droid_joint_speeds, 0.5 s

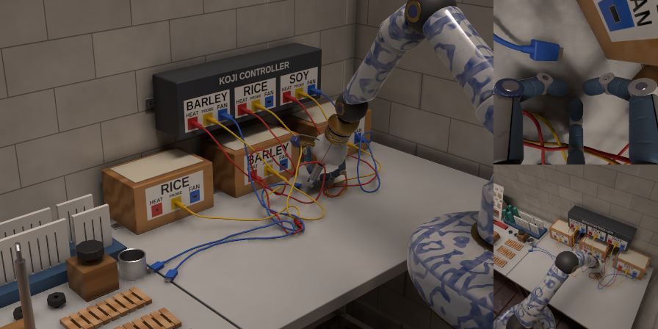R joints 15 50 5 96 -6 6 58, 662 -105 815, 47 -4 -88, 37 -90 24, 20, tips 0 -18 133, 16 9 133, -15 9 133. Torso joints 534. Base. Camera -499 1107 1548, 70 -60 -38, -65 -76 -1

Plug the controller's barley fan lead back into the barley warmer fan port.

[-0.11, -0.06, -0.10, -0.01, 0.07, 0.11, 0.10, 0.86, 0.000, 0.000, 0.000, 0.000, 0.000, 0.000, 0.000, 0.000, 0.000, 0.000, 0.000, 0.000, 0.000]
